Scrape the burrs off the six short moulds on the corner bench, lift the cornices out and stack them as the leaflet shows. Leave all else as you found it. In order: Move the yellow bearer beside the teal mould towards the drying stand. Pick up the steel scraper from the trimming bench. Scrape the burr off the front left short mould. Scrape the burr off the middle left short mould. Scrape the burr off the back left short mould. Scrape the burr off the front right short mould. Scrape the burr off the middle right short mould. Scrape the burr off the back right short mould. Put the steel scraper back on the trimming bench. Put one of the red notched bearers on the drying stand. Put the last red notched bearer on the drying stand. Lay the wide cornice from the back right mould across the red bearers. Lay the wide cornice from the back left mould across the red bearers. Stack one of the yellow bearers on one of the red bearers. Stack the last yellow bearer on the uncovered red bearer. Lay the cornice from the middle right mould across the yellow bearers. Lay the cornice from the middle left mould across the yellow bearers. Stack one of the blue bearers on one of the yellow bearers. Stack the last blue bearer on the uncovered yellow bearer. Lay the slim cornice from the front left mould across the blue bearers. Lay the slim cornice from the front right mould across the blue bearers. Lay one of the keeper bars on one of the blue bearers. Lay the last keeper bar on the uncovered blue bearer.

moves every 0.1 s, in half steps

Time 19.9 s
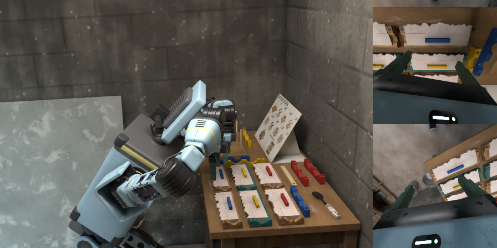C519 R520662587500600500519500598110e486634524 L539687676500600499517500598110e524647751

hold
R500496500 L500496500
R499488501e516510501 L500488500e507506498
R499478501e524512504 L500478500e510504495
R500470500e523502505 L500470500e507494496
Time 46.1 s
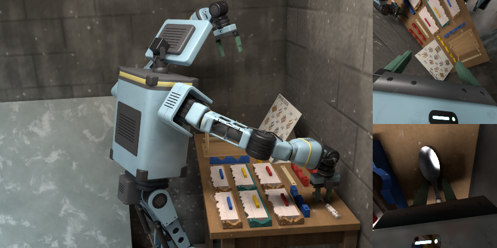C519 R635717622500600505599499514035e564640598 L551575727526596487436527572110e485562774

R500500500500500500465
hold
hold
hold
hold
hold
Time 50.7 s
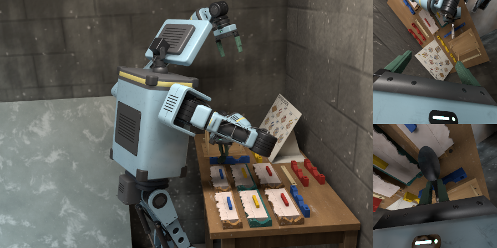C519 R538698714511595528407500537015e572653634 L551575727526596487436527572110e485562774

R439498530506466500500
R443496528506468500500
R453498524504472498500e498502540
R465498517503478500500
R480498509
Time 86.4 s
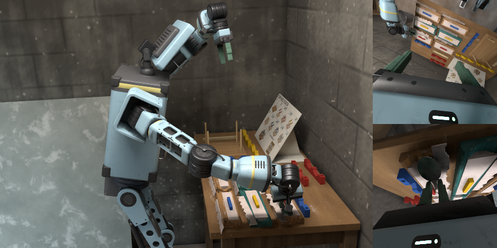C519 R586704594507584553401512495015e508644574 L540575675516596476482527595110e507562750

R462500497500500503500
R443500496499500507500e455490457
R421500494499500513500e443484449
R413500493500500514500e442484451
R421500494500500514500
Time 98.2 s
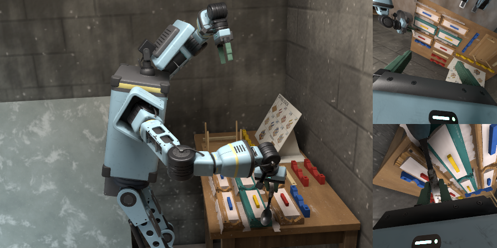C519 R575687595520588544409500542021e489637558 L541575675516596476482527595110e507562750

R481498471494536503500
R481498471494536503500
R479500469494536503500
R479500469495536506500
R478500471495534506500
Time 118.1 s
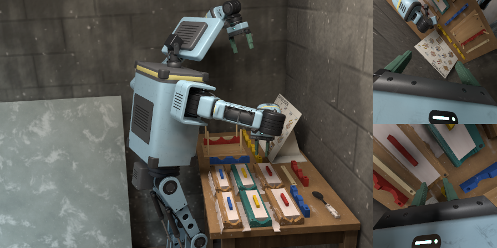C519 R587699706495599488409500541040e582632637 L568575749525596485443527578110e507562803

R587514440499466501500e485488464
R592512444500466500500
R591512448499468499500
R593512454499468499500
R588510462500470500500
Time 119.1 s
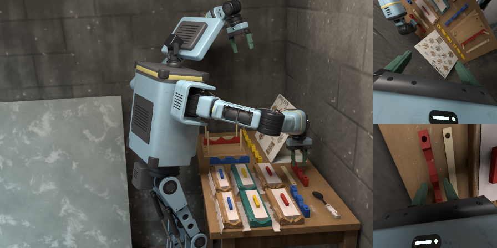C519 R626704685501599486400500495040e580631633 L568575749524596485443527578110e507562803

hold
hold
R501516496
R504532493499504499500
R503544491
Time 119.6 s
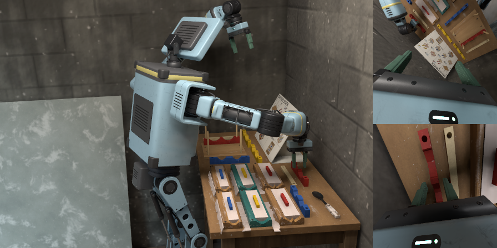C519 R626707684501599486400500496040e580632634 L568575749524596485443527578110e507562803

R501548493e500512506
R500540494e502508504
R500526497
R501514499
hold
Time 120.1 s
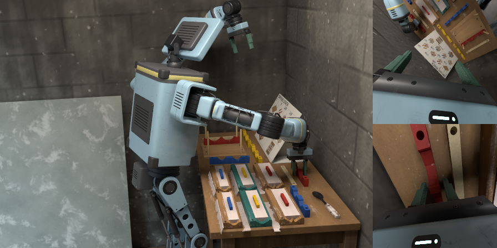C519 R627716683501599486400500496040e580635635 L568575749525596485443527578110e507562803

R500500500
R500500500500500500460
hold
hold
hold
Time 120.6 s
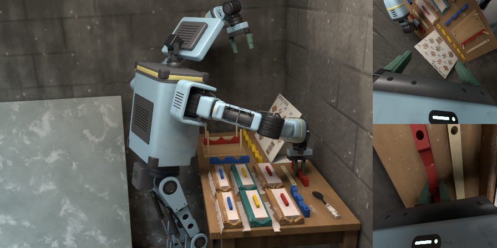C519 R627717683501599486400500496020e580635635 L568575749524596485443527578110e507562803

hold
hold
R492476500500502500500
R480452503500508500500
R455440513501518499500
R428442518500528500500
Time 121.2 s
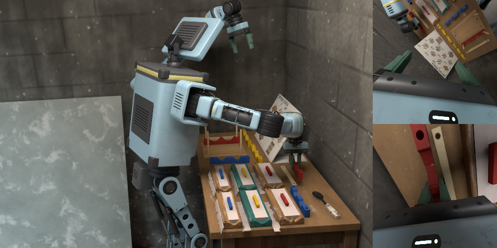C519 R619707684500599486400501506020e579632631 L568575749524596485443527578110e507562803

R413450519499532501500
R410462522500536503500
R413470531501538501500
R420472540500536500500e504492507
R425472547499536501500
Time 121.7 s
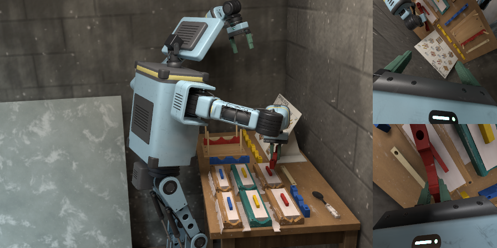C519 R597697693496599487408501539020e577629627 L568575749524596485443527578110e507562803

R429472554500536503500
R432474557501536501500
R435474560500536500500
R437474558500536500500
R437472561500536500500e521500550
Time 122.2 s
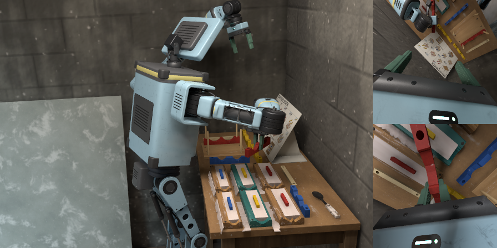C519 R579689709491599490426500568020e582630637 L568575749524596485443527578110e507562803

R439472561500536500500e521498556
R440472564501538501500e520500560
R441474565501538501500e517502566
R441472565500536500500
R441470565500536500500
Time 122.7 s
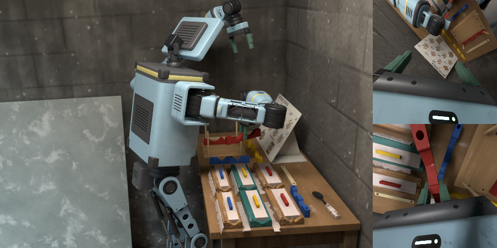C519 R562682727488599493454500589020e588630655 L568574749524596485443527578110e507562803

R442472567501536501500
R444474568501536501500
R442474567500536500500
R445474564500536500500
R452474559500532500500e495486569
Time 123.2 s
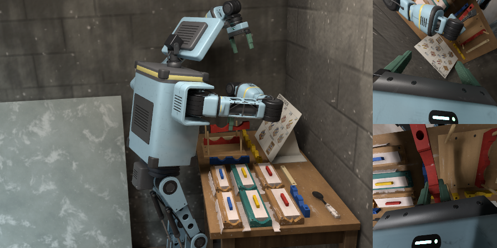C519 R547675746486599498486500599020e589630677 L568575750524596485443527578110e507562803

R463480545501524501500e494486553
R475488529503516500500
R488496513500508500500
R496498504500502500500
hold
hold
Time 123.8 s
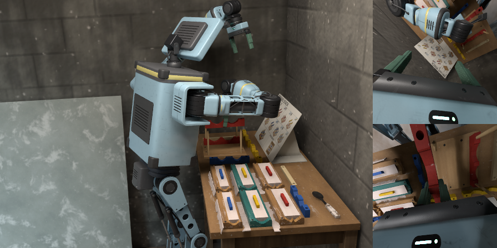C519 R543672751486599500496500600020e588628685 L568575749524596485443527578110e507562803

R500510514
R501522525
R499528524
R499530513
R499530504
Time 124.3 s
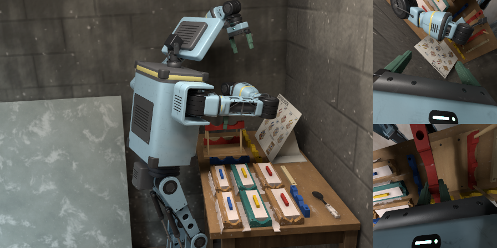C519 R543678756486599499496500600020e587631689 L568575750524596485443527578110e507562803

R499526501
R500514500
hold
R500500500
hold
R500504500
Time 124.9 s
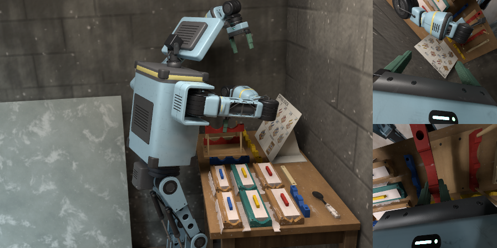C519 R543682756486599500496500600020e586633689 L568575749524596485443527578110e507562803

R500518500
R500538500
R500560500
R500576500
R500580500
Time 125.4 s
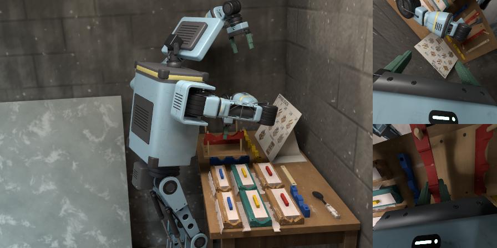C519 R543694756486599499496500600020e585640688 L568575749524596485443527578110e507562803

R501578501
R499568501e491528497
R500556500
R500540500
R500526500500500500512
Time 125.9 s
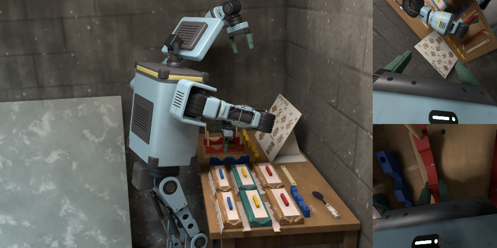C519 R543712756486599499496500600020e582648687 L568575749524596485443527578110e507562803

R500512500
hold
hold
hold
hold
R500472500
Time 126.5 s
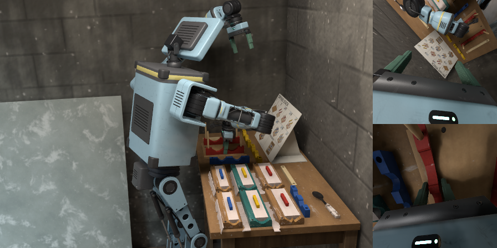C519 R543713756486599499496500600032e582649687 L568575749524596485443527578110e507562803

R501442499
R505420486500496500500
R510414469500490500500
R522432439500482500500e524452446
R531460411500472500500
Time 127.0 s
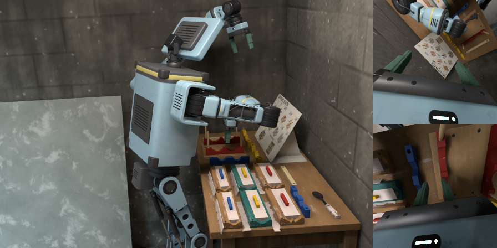C519 R546693746486599499486499599032e587639681 L568575750524596485443527578110e507562803

R538480396499466501500
R538490393499466501500
R538498393499466501500
R539504394499466499500
R538504393499466499500
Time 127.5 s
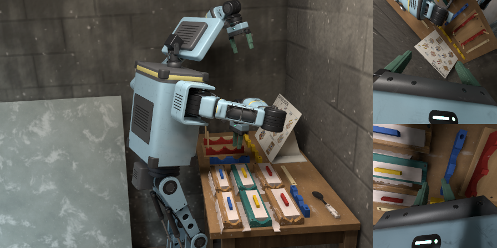C519 R556692717488599494455500589032e586633650 L568575749524596485443527578110e507562803

R537504394499466501500e466472388
R538504393499466501500
R539502394500466500500
R539504394497464500500
R538504396497464500500
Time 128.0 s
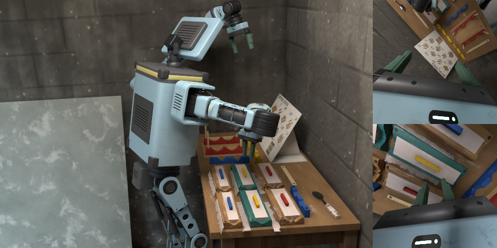C519 R566693687490599490429500570032e572626620 L568575749524596485443527578110e507562803

R538504396500466500500
R538502396500466500500
R538502396499466499500
R539504394499466499500
R539504394500466500500
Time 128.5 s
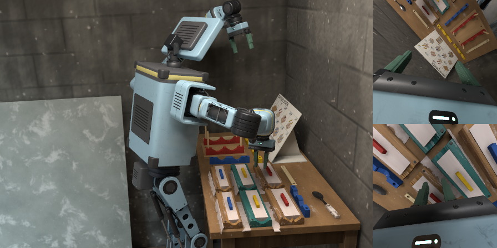C519 R576693658494599488410500544032e551619599 L568575749524596485443527578110e507562803

R538502396500464500500
R538502396500464500500e434484468
R538504396499466501500e440492473
R540506397500466500500
R537508397500466500500
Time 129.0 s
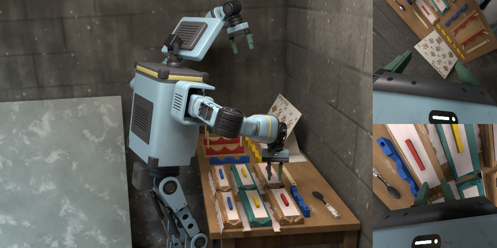C519 R586695629498599487401499513032e533615591 L569575750524596485443527578110e507563803

R538506404499468499500
R532514414499472499500
R520522444500480500500
R509526476
R503518494
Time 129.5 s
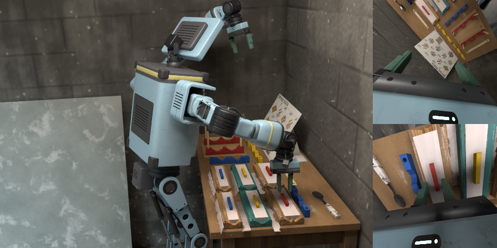C519 R592699613500599487400500495032e529613590 L568575749524596485443527578110e507562803

hold
hold
hold
R500512500
R500526497
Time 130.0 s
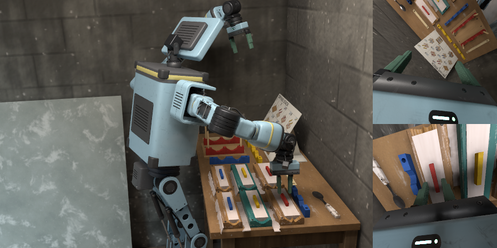C519 R592701613501599486400500495032e530613590 L568575749524596485443527578110e507562803

R501534496
R500532494
R500528497e509512503
R500520497
R500510500
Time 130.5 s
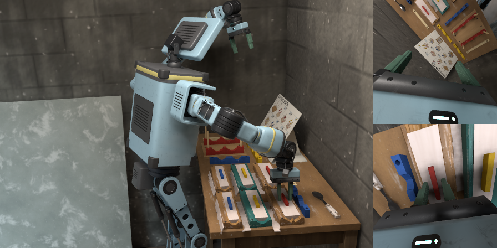C519 R592709612501599487400500495032e532615591 L568575749524596485443527578110e507562803

hold
R500500500
R500500500500500500468
hold
R500500500
hold
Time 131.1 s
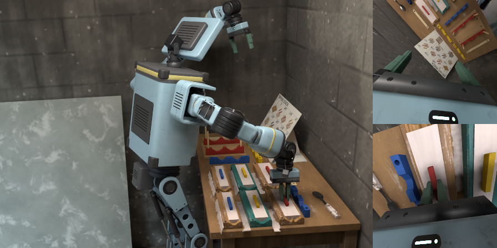C519 R592709612501599487400500495012e533615591 L568575749524596485443527578110e507562803

hold
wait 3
R500490500
R500478500
R500458500
R500438503
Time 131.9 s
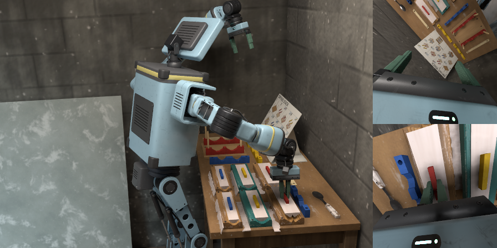C519 R592704612501599486400500495012e530614590 L568575749524596485443527578110e507562803

R496418518
R492406534
R486410556
R482424574e509506503
R480442591e523512505
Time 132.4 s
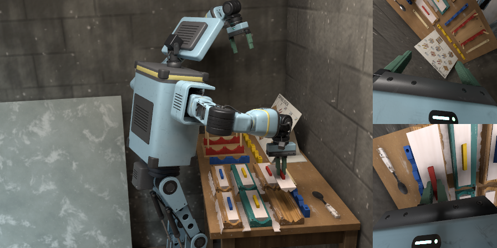C519 R589682624501599486400500495012e526612589 L568575749524596485443527578110e507562803

R477454600500500500500e543512513
R475468605e556514517
R476474607
R473484607500500500500
R475488608
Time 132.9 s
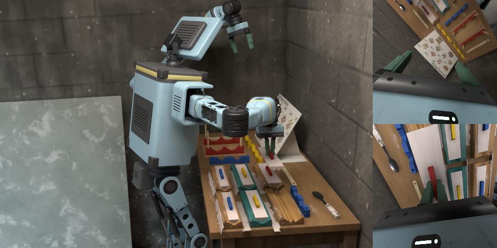C519 R583673652501599486400500496012e542615595 L568575749524596485443527578110e506562803

R475490608
R473494610
R473496607
R472496608
R472496608
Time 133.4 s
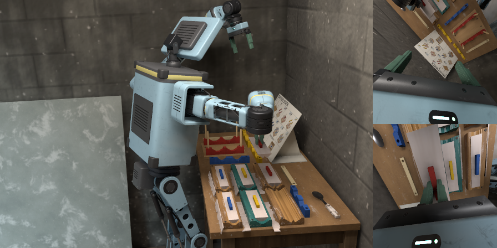C519 R576672682501599486400500496012e568620613 L568575749524596485443527578110e506562803

R469496608
R468498607e571510614
R466498606e561506619
R462496604e547508622
R462492604501500499500e535490624
